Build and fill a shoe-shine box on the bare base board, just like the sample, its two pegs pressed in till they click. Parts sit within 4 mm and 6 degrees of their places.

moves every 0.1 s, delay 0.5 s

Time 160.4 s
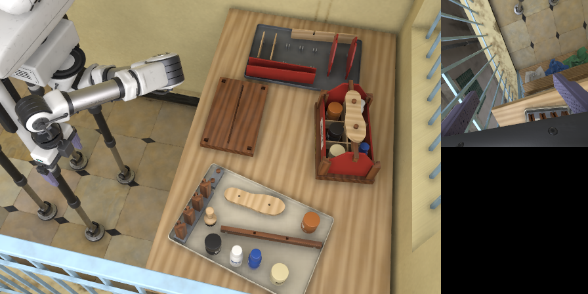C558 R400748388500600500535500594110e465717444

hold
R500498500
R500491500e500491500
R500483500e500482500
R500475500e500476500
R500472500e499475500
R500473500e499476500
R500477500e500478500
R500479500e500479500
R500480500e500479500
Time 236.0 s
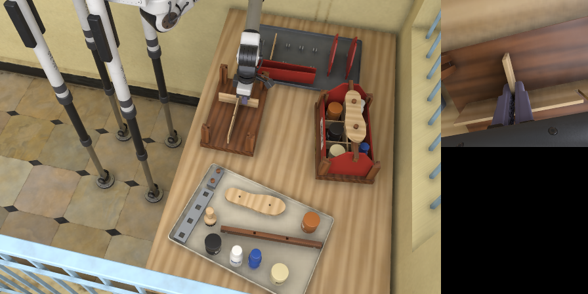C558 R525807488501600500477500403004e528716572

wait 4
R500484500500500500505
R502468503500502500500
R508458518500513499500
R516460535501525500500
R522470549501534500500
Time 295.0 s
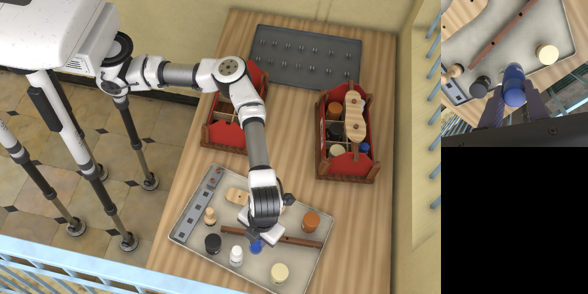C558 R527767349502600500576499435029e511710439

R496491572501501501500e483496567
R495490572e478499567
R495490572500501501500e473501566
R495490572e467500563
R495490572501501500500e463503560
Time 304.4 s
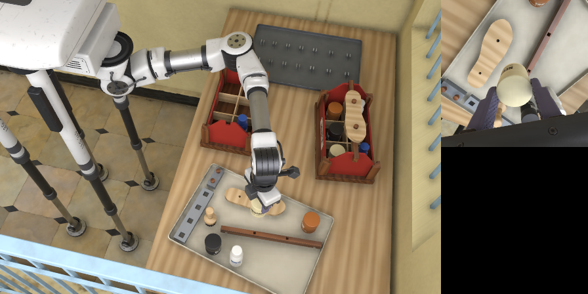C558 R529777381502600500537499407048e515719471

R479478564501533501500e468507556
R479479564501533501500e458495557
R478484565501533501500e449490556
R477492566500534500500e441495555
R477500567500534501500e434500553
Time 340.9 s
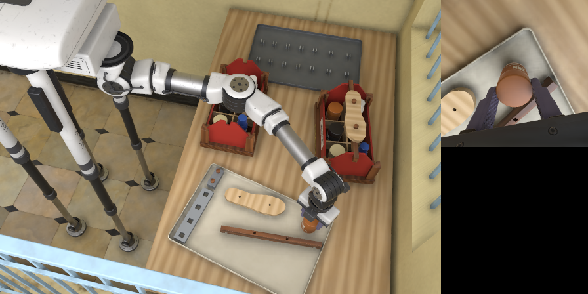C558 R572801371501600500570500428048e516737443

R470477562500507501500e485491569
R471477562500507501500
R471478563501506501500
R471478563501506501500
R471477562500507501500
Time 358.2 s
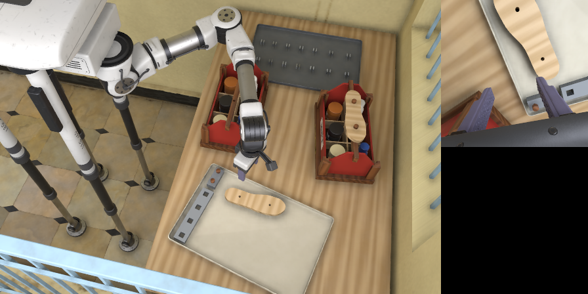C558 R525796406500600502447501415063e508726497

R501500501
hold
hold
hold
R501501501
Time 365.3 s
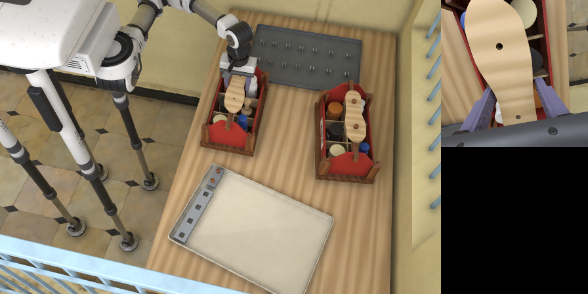C558 R517778482500600500402500522059e452730545

R482502436500494500500
R482505436500493500500
R483514438499493501500
R484522441499494500500
R486534447499495500500
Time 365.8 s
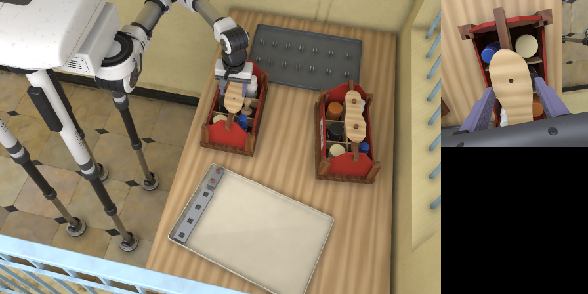C558 R512771464501600500401501515059e461723541

R487543451499495500500
R488548454499495500500
R488547456499495500500e537524455
R489542461499496500500
R491535468499497500500
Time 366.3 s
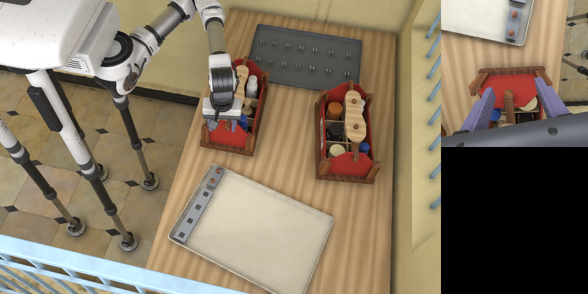C558 R504777433501600501400501504059e486717525

R496520482
R498507493
hold
R500500500500500500500
R501503500500500500467
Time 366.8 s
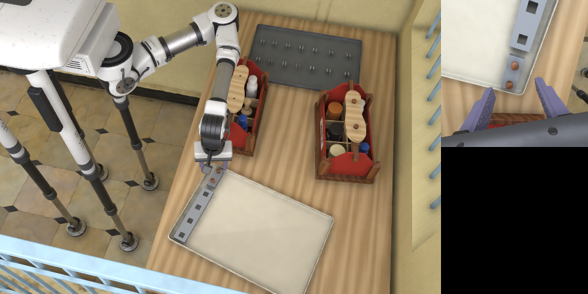C558 R497801410501600500400501495059e507727499

R501516500
R500527500
R500523500
hold
hold
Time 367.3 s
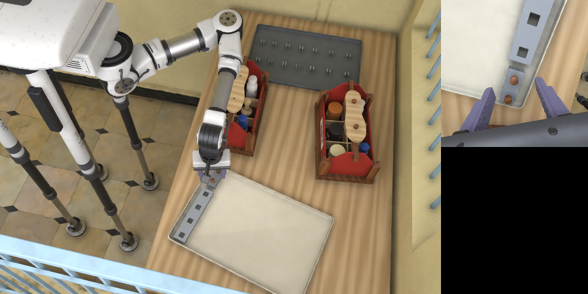C558 R497804408501600500400501495059e508728497

hold
hold
hold
R500500500500500500474
hold
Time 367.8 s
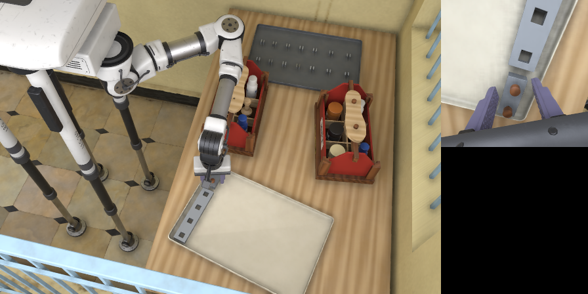C558 R497811408501600500400501495036e509732496

hold
hold
hold
hold
R500484500
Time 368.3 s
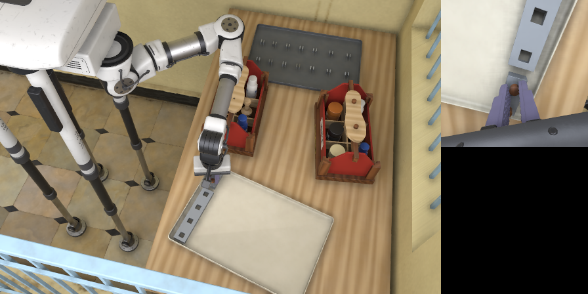C558 R497811408501600500400501495014e509732496

R500468502
R503455513500497500500
R507452526500493500500
R511449536500490501500e471477540
R512448540501490501500
R513447542501489500500
R513449544500489500500
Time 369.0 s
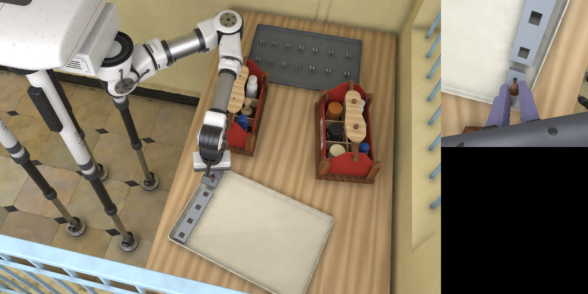C558 R497803409501600500400501495014e508729497

R515458549500487500500
R517469556500485501500
R519481562501484501500
R519492563501484500500
R516502556500485500500
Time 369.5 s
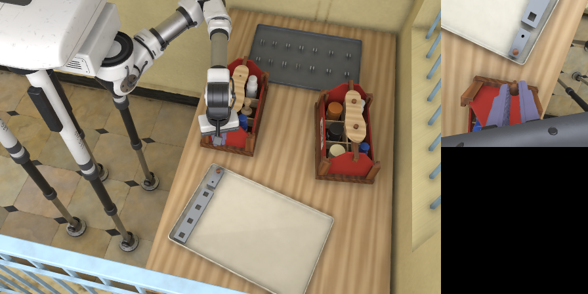C558 R503774430501600500403501476014e489714520

R513509545500488500500
R508508527501493500500
hold
R501500501
hold
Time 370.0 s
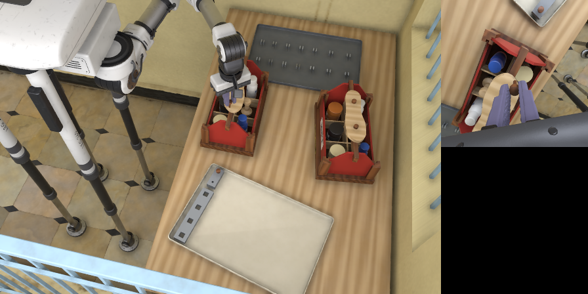C558 R511765457501600500412500453014e470714535

R500501500
R501502500499500499500
R501504499
R500506499
R500506499
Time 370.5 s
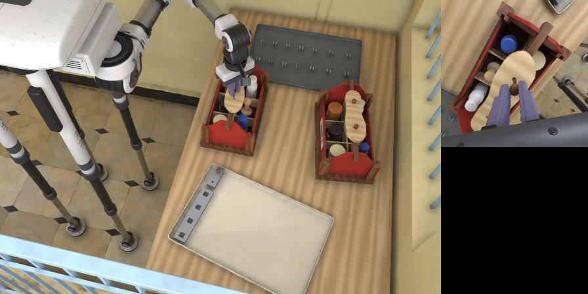C558 R514767466500600500416501446014e461716540

R500506500
R500506500
R500506500
R500506500
R499507500
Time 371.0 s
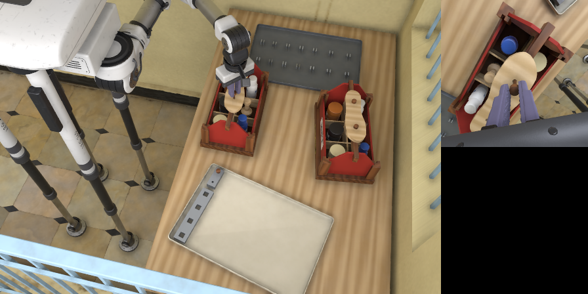C558 R514769466501600500416501446014e461718540

R499508500
R500508500
R500507500
R500508500500500500500
R500510500
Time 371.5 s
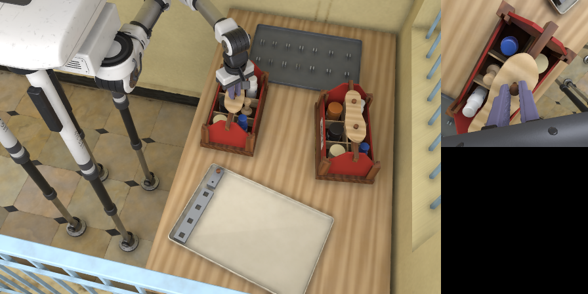C558 R514772466502600500416501446014e461719540

R500509500
hold
R500504500
hold
hold
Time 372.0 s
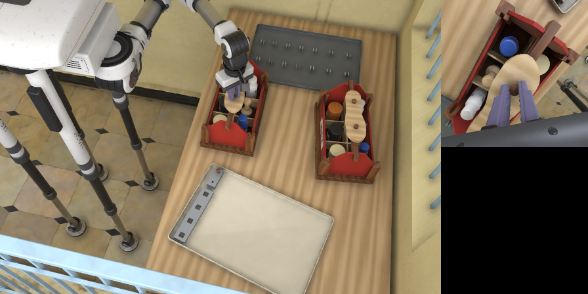C558 R514774466502600500416502446014e461720540

R500500500
hold
hold
hold
R500500500500500500510
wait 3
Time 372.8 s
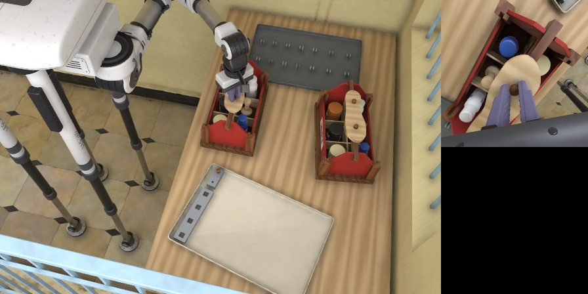C558 R514775466502600500416501446014e461720541

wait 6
R500492500500500500503
R499485497500499500500
R494483480500494500500
R490488461500488500500
R486498446500484501500
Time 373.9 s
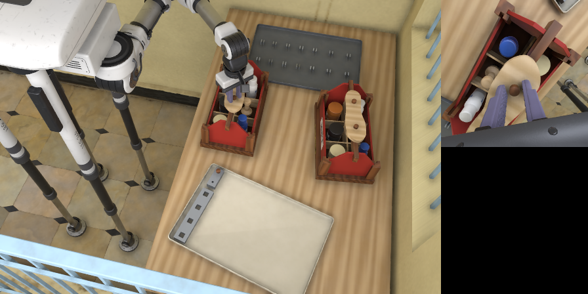C558 R514775466502600500416501446024e461720541

R485506442500482501500
R484513441500482501500
R485518443500482501500
R487529449500484500500
R489540456500487500500
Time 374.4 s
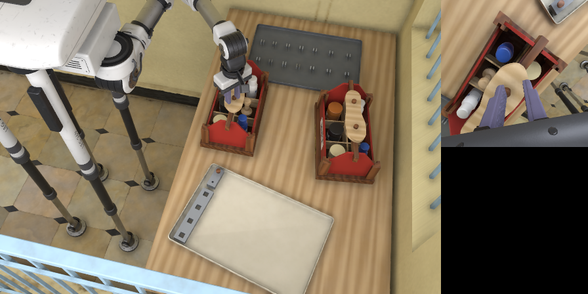C558 R512769456502600500423501437027e470713534

R490548464499489500500e536517465
R492551470499491500500
R495548482499494500500
R498541493
R500525499
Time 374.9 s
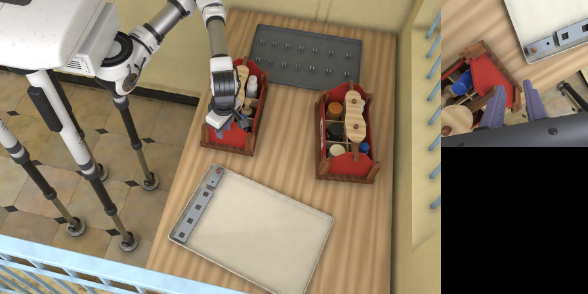C558 R504779427501600501445502417027e493708514

hold
R500501500
hold
R500503500
R500515500
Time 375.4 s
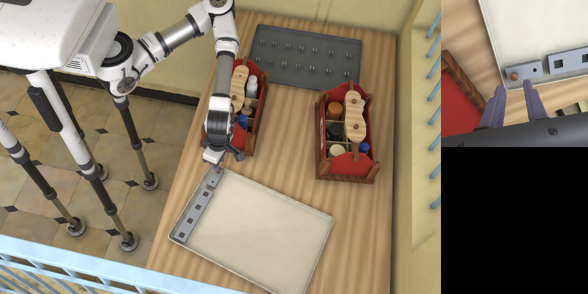C558 R501802417500600501454501411027e503718504

R500527501
R500522501
R500509500
hold
R500500500
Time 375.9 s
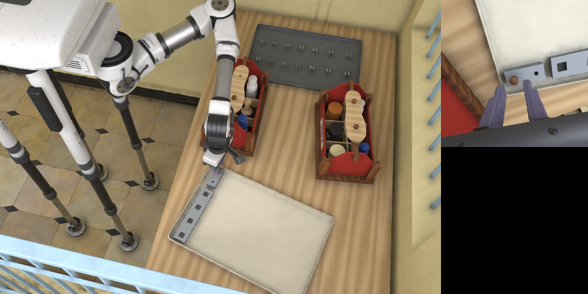C558 R501804417501600500454501411027e503719504

R500500501500500500473
hold
R500500500
hold
hold
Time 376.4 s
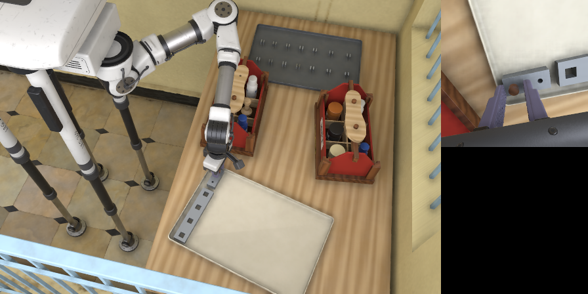C558 R501811417501600500454501411027e505723503

hold
hold
hold
R500484500
R500466501
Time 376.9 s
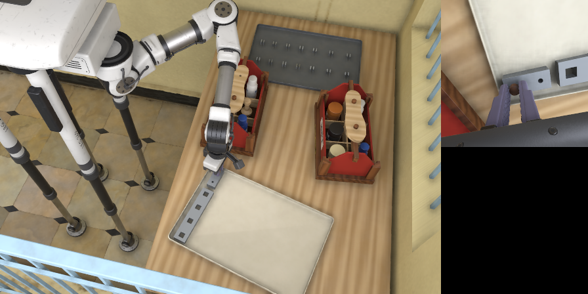C558 R501811417501600500454501411014e504723503

R502450505
R503443511
R506440524e470474529
R508441536
R511444545
R512449549
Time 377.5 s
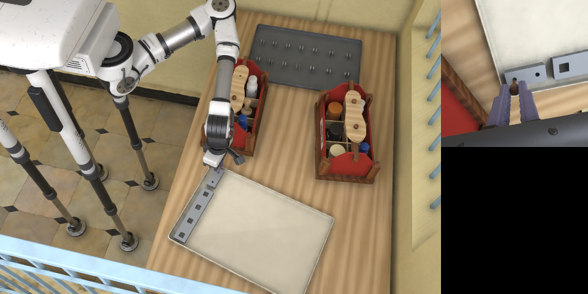C558 R502800418501600500454501411014e502716505

R514462557
R516476565
R518486570
R518491571
R518497571
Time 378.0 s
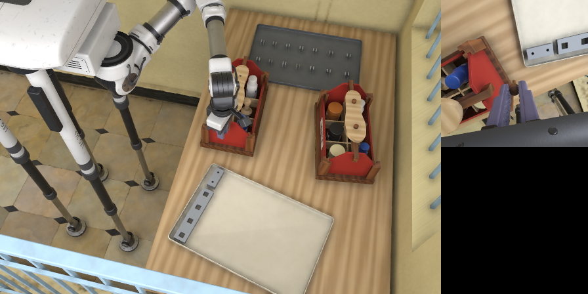C558 R505773433501600500454500411014e487706519

R518504570
R516511563
R513515550
R507512530e489514506
hold
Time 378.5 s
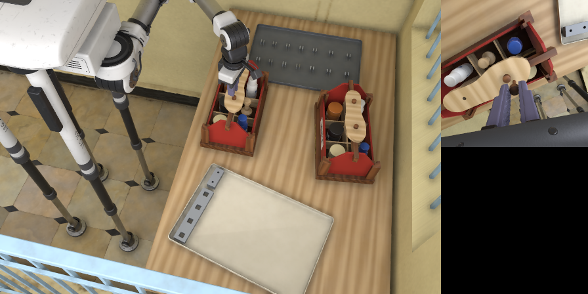C558 R515762470500600500454500411014e457711540

hold
hold
hold
R500502500499500500500
R500504500498500500500
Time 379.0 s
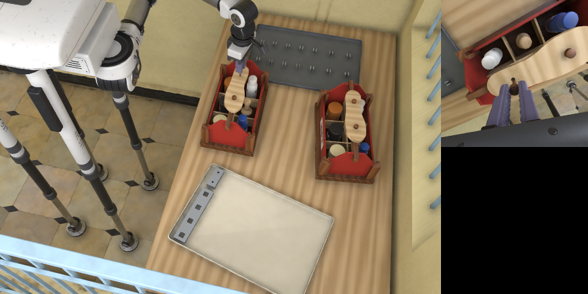C558 R520767490500600500454500411014e447717544

R500506500498500500500
R500506500
R500506500
R500506500
R500506500
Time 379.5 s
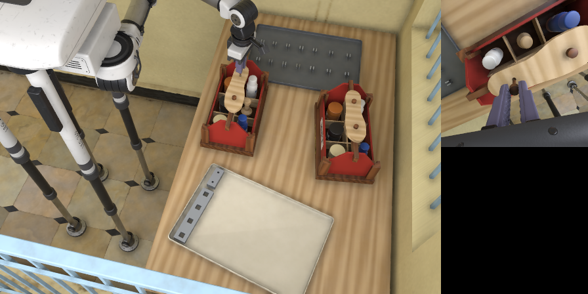C558 R520768490500600500454500411014e447718545

R500506500
R500506500
R500507500
R500508500
R500508500
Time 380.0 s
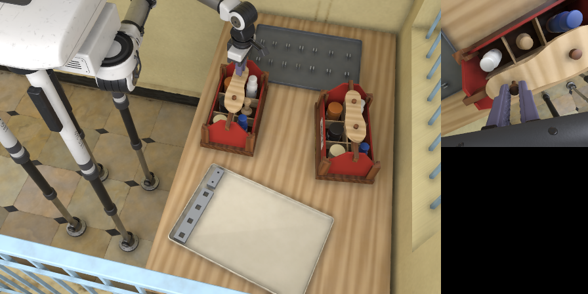C558 R520771490500600498454499411014e447720545

R500508500
R500509500
R500510500
hold
hold
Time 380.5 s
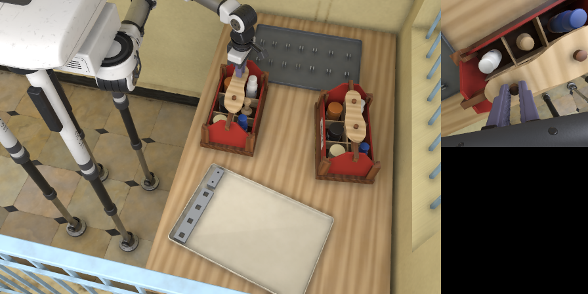C558 R520773491500600498454499411014e447721545

R500500500
hold
hold
hold
R500500500500500500510
hold
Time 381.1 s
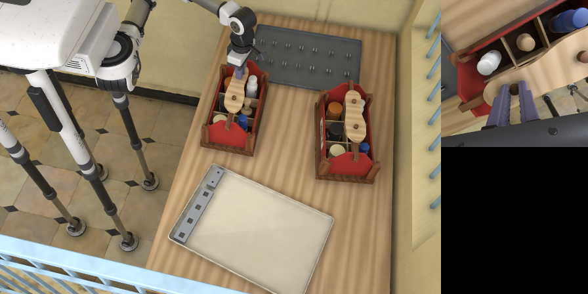C558 R520775490501600498454499411014e447722545

hold
hold
hold
hold
hold
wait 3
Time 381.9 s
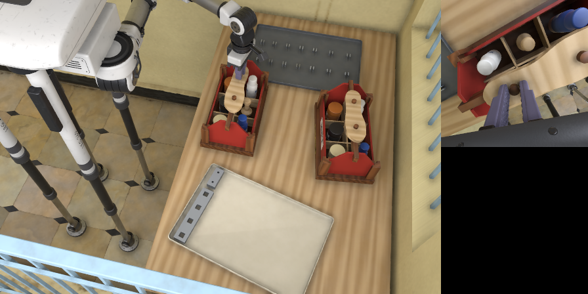C558 R520775490500600499454499411024e447722545

R500492500500500500540
R500482499500500500540
R500469496500500500540
R500460490500500500540
R499456481500500500540
R499458474500500500530
R499465473
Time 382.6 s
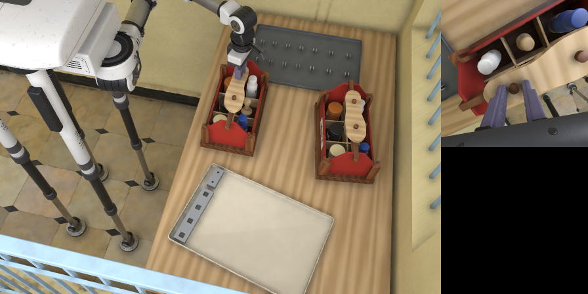C558 R520773490500600499454499411024e447722545

R500473477
R499485486
hold
hold
hold
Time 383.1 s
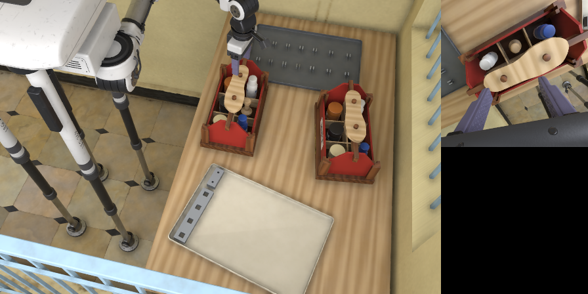C558 R520752481501600499454499411070e452709541

hold
hold
hold
hold
hold
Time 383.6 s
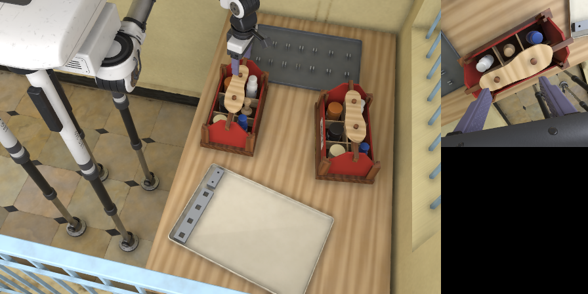C558 R519748477501600499454499411070e454706539

hold
hold
hold
hold
hold
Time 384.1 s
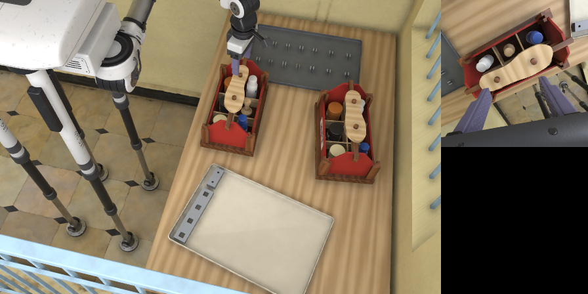C558 R519748477501600499454499411070e454706539

done
